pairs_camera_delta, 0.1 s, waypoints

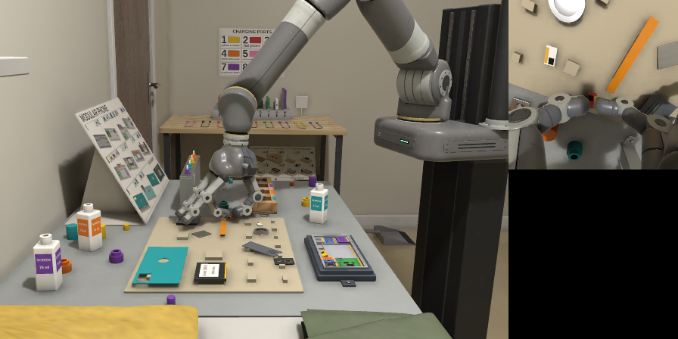R -59 113 1238, -8 98 19, -90 1 -44, 5, tips 0 -17 157, 30 121 160, 0 12 159, -30 116 164. Camera 407, 2 -97 -23

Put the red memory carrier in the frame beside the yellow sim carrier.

position x=+0 y=-19 z=-5 rotation rx=-0.3 ry=+0.4 rz=+0.3 grip=-2 thumb thumb_x=+0 thumb_y=+0 thumb_z=+0 index index_x=+0 index_y=-3 index_z=+2 middle middle_x=+0 middle_y=-1 middle_z=-1 ring ring_x=+0 ring_y=+5 ring_z=-5
